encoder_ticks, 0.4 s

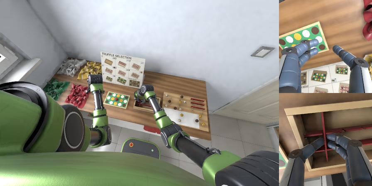R joints -34 19 69 30 -70 117, 495 101 835, 1 -11 -99, 1 -99 11, 6, tips 0 -11 144, 12 11 146, -12 12 147. L joints 25 1 108 -26 -78 -140, 452 449 942, 0 0 -100, 39 92 0, 32, tips 0 25 145, 12 -24 146, -12 -24 147. Torso joints 720. Base. Camera 97 16 1709, 48 11 -87, 23 -97 0
1665,2260,2829,2384,1257,3378,6,0,-11,144,12,11,146,-12,12,147,2337,2059,3282,1755,1155,450,32,0,25,145,12,-24,146,-12,-24,147,720,0,0,2048

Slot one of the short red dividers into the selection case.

1667,2251,2911,2367,1192,3420,18,0,-19,146,12,18,147,-12,15,147,2337,2059,3283,1755,1155,450,32,0,25,145,12,-23,146,-12,-24,147,720,0,0,2048
